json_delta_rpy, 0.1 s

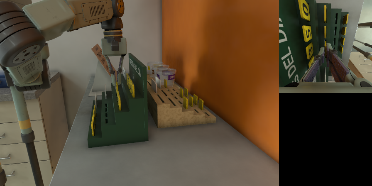R 519 -31 183, 0 -1 -100, -100 -2 0, 4. Base. Camera 504 -763 359, 13 95 -30, 99 -14 -4

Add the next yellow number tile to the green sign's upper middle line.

{"arm": {"position": {"x": -0.1, "y": -0.2, "z": -0.7}, "grip": 0.00}}
